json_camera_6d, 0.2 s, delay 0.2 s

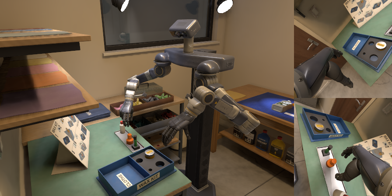R -119 159 1370, 2 94 35, -30 34 -89, 67, tips 15 6 124, 24 87 125, 6 88 126, -10 40 66, -21 39 60. L 135 189 945, 3 94 35, 98 -10 19, 96, tips 15 12 123, 21 -106 124, 4 -106 125, -13 -107 122, -28 -104 102. Base. Camera 1576, -3 -94 -35
{"right": {"position": [-0.119, 0.159, 1.370], "rotation": [0.955, 0.083, -0.285, -0.296, 0.341, -0.892], "gripper": 0.067, "thumb": [0.015, 0.006, 0.124], "index": [0.024, 0.087, 0.125], "middle": [0.006, 0.088, 0.126], "ring": [-0.010, 0.040, 0.066], "little": [-0.021, 0.039, 0.060]}, "left": {"position": [0.135, 0.189, 0.945], "rotation": [-0.218, -0.338, 0.916, 0.976, -0.101, 0.195], "gripper": 0.096, "thumb": [0.015, 0.012, 0.123], "index": [0.021, -0.106, 0.124], "middle": [0.004, -0.106, 0.125], "ring": [-0.013, -0.107, 0.122], "little": [-0.028, -0.104, 0.102]}, "base": [0.000, 0.000, 0.000]}

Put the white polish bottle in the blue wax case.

{"right": {"position": [-0.160, 0.135, 1.435], "rotation": [0.945, 0.089, -0.313, -0.324, 0.342, -0.882], "gripper": 0.067, "thumb": [0.015, 0.007, 0.124], "index": [0.024, 0.088, 0.125], "middle": [0.006, 0.088, 0.126], "ring": [-0.010, 0.040, 0.065], "little": [-0.021, 0.039, 0.060]}, "left": {"position": [0.135, 0.189, 0.945], "rotation": [-0.218, -0.337, 0.916, 0.976, -0.102, 0.195], "gripper": 0.096, "thumb": [0.015, 0.012, 0.123], "index": [0.021, -0.106, 0.124], "middle": [0.004, -0.106, 0.125], "ring": [-0.013, -0.107, 0.122], "little": [-0.028, -0.104, 0.102]}, "base": [0.000, 0.000, 0.000]}
